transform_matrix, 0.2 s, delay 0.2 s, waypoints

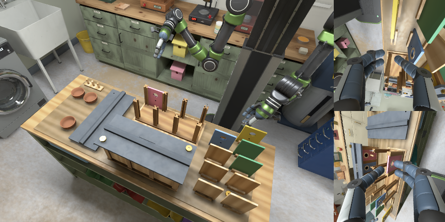R 309 -543 328, 61 -13 -78, -79 -20 -58, 21, tips 0 -20 145, 12 19 147, -12 19 147. L 434 4 220, -12 -36 -92, 99 -4 -12, 21, tips 0 20 145, 12 -19 146, -12 -19 146. Base. Camera 1091 -156 936, -58 -23 -78, -41 91 4
right matrix: 0.083 -0.789 0.608 0.309 -0.972 -0.199 -0.126 -0.543 0.221 -0.581 -0.783 0.328; gripper: 0.021; thumb: 0.000 -0.020 0.145; index: 0.012 0.019 0.147; middle: -0.012 0.019 0.147
left matrix: -0.005 0.992 -0.122 0.434 0.931 -0.040 -0.363 0.004 -0.365 -0.116 -0.924 0.220; gripper: 0.021; thumb: 0.000 0.020 0.145; index: 0.012 -0.019 0.146; middle: -0.012 -0.019 0.146
base: 0.000 0.000 0.000

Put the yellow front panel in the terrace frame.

right matrix: 0.083 -0.789 0.608 0.309 -0.972 -0.199 -0.126 -0.543 0.221 -0.581 -0.784 0.328; index: 0.012 0.019 0.146; middle: -0.012 0.019 0.146
left matrix: -0.003 0.993 -0.117 0.432 0.909 -0.047 -0.414 0.065 -0.417 -0.108 -0.902 0.203
